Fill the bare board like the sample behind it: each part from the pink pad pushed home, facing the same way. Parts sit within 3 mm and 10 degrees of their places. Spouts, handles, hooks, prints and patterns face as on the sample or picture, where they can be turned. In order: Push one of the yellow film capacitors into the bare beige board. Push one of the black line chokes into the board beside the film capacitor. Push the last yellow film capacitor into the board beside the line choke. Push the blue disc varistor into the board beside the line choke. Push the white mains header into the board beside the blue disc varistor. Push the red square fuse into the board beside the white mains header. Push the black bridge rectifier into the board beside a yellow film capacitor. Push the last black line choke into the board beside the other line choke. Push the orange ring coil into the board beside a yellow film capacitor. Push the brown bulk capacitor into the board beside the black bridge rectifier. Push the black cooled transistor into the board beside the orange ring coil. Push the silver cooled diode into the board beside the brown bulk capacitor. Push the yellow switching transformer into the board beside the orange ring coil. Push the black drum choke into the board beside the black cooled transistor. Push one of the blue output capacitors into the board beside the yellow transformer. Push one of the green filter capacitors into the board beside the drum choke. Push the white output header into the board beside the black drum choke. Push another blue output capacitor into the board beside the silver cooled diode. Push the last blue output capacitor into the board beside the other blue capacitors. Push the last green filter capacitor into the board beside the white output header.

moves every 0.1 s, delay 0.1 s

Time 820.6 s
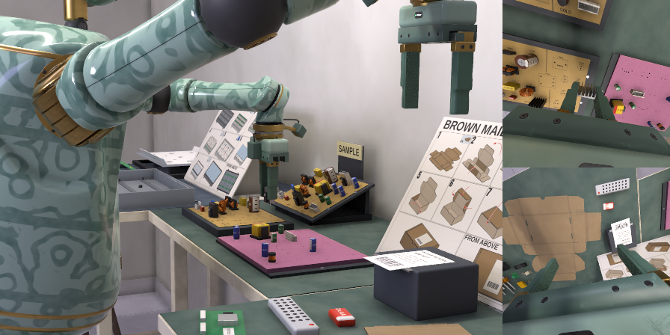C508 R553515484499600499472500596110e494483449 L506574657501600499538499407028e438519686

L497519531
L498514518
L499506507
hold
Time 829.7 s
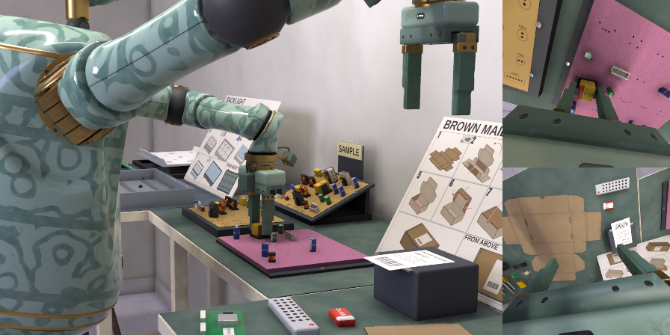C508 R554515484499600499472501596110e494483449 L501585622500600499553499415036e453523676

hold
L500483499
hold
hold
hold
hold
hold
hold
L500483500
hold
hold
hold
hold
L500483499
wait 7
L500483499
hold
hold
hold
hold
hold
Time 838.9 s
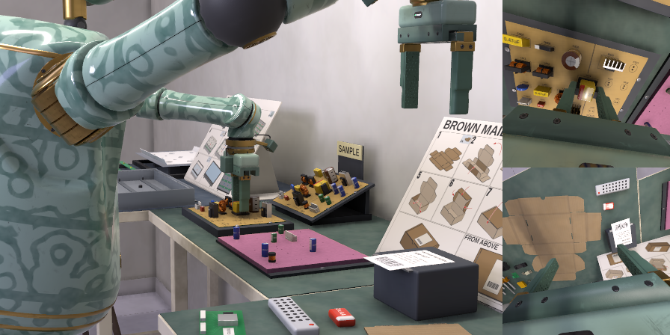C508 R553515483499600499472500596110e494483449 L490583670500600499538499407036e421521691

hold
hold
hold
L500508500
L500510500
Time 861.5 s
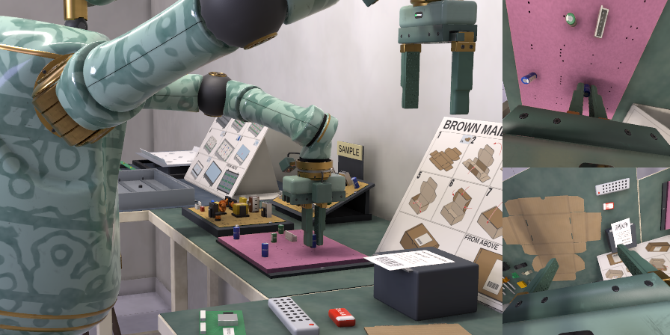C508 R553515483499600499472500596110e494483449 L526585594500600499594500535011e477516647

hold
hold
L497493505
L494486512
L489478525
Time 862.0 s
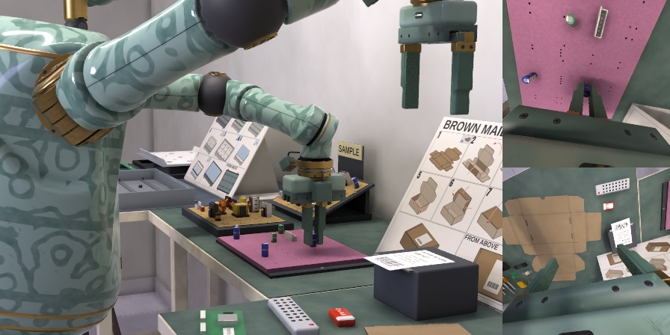C508 R553515483499600499472500596110e494483449 L525584594500600499594500535011e477515647

L483474536
L480479545
L478489550
L476496553
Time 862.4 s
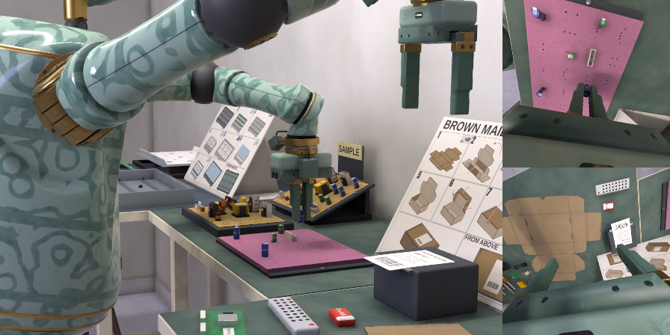C508 R553515483499600499472500596110e494483449 L518575611501600499594499535011e466509665

L476499553
L477500552
L477501552
L477502552
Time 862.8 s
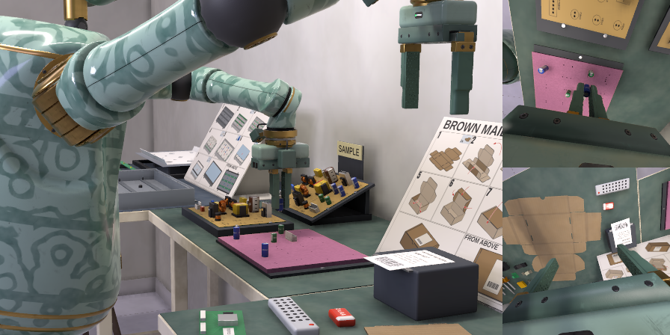C508 R553515483499600499472500596110e494483449 L509574633501600499594499535011e450510679

L477506551e460502523
L479513548
L481519542
L486518531
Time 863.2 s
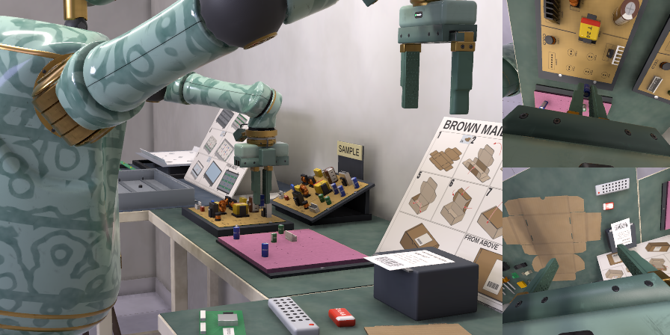C508 R553515484499600499472500596110e494483449 L501577652501600499594499535011e438511686

L491513519
L496506508
hold
L500499500
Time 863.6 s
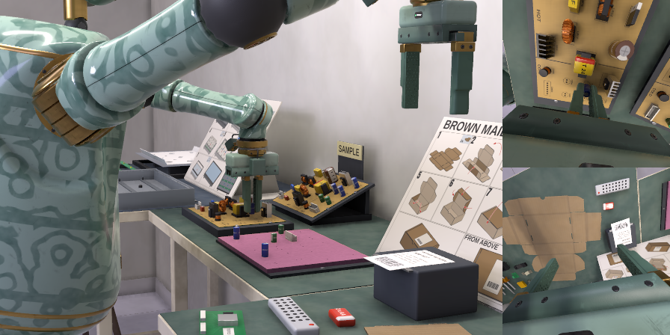C508 R553515484499600499472500596110e494483449 L497583661501600499594499535011e431514689

hold
L500500500
L500501499
L500503499500499500500
L500504499
L500504499
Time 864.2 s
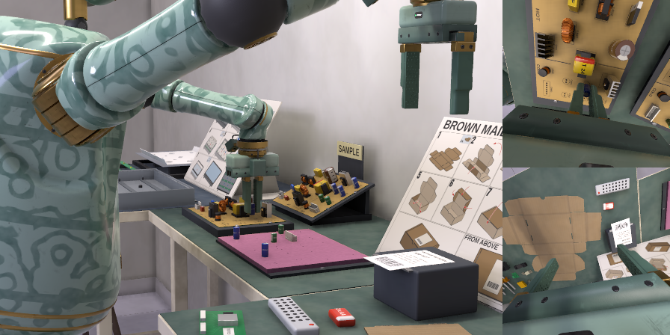C508 R553515484499600499472500596110e494483449 L497584661501600500593499536011e431515688

L499505500
L499507500
L499508500
L499510500500500500500
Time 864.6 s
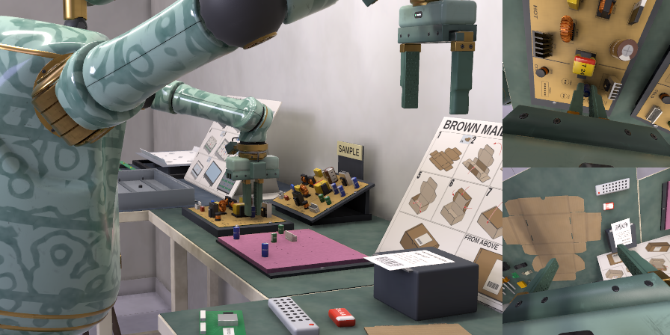C508 R553515483499600499472500596110e494483449 L497585661501600500593499536011e431515688

hold
hold
L499512500
L499515500
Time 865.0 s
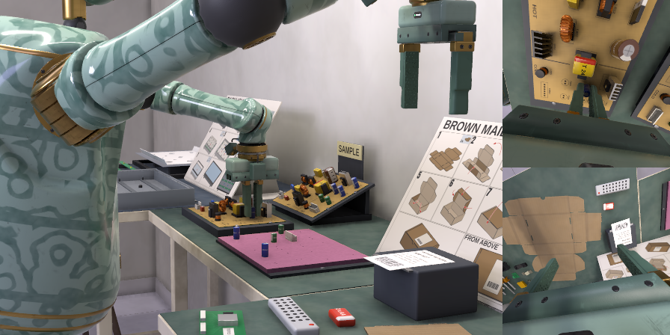C508 R553515483499600499472500596110e494483450 L497585661502600500593498536011e431515688

L499515500
L499515500
L499516500
hold
hold
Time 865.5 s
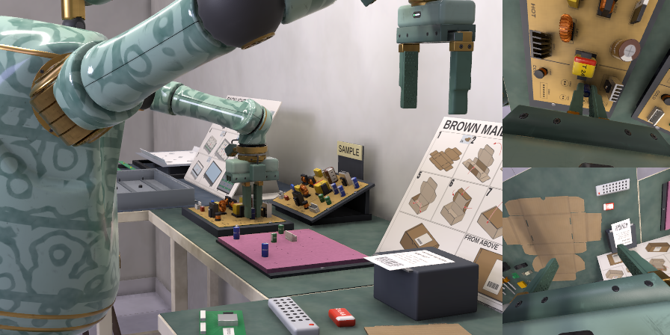C508 R553515483499600500472500596110e494483450 L497586661502600500593498536011e432516688

L499511500
L499506500
L499503500
L499501500
hold
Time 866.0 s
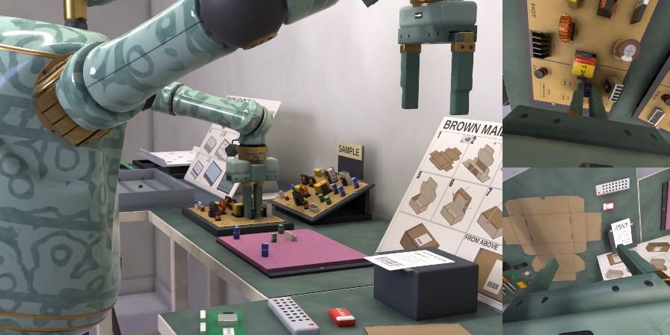C508 R553515483499600499472500596110e494483449 L497586661501600500593499536011e431516688

L500500500500500500510
L500500500500500500506
hold
hold
L499498499
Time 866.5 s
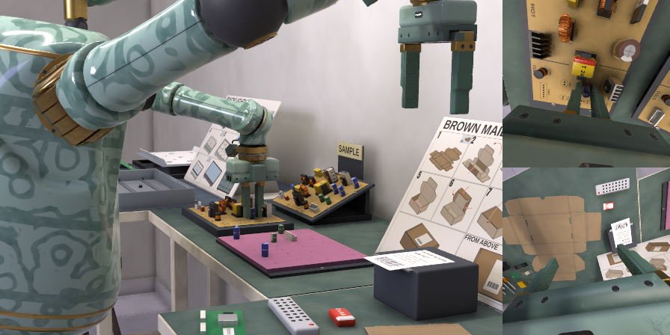C508 R553515484499600499472500596110e494483449 L497586661501600500593499536017e431516688

L499494500
L500487500
L500480498
L501476494500499500500
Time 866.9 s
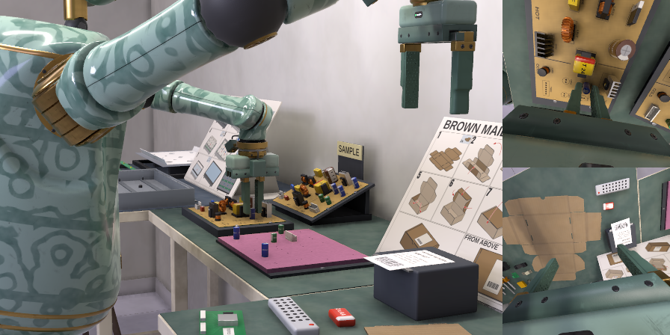C508 R553515484499600499472500596110e494483449 L497581660501600500593499536017e431514689

L503481485500497500500
L505490475500496500503
L507497464500494501500
L509500456500493501500e528493488
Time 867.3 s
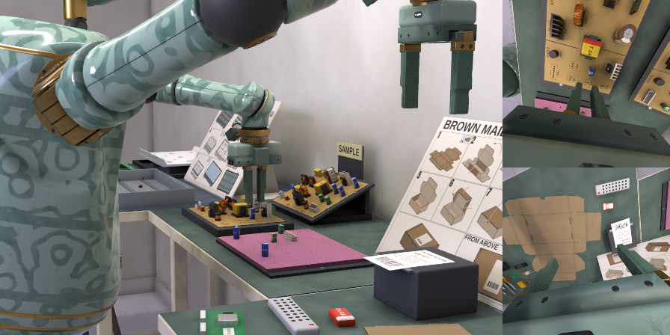C508 R553515484499600499472500596110e494483449 L499576651501600500591499541017e437511687

L510500453500492500500
L510500453500492500500
L510500453499492500500
L510502454499492499500
